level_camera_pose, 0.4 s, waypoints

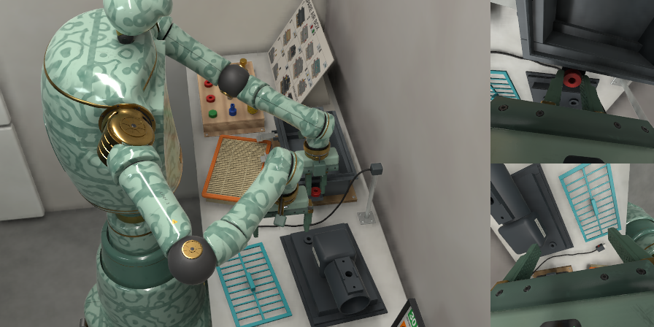R 75 1176 929, 1 100 0, -99 1 -13, 110. L 184 1300 1163, 3 98 -18, 99 -1 13, 27. Base. Camera 1397, -1 72 70, 100 1 0
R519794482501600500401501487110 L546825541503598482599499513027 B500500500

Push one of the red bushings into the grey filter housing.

L546829541503598483599500513000
